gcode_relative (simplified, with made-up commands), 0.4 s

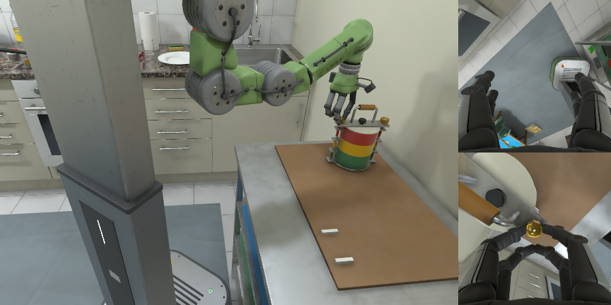R 487 -396 188, -1 1 -100, -97 23 1, 19, tips 18 -17 146, 18 17 146, -18 5 142, -18 -5 142. L 325 477 195, 0 0 -100, 0 -100 0, 126, tips 18 74 147, 18 -74 147, -18 -74 147, -18 74 147. Base. Camera -460 -579 629, 70 44 -56, 55 -83 3

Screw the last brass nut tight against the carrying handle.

T1 G91 G1 X3.4 Y-1.5 Z-0.2 A0.0 B-0.3 C-11.7 S3.8
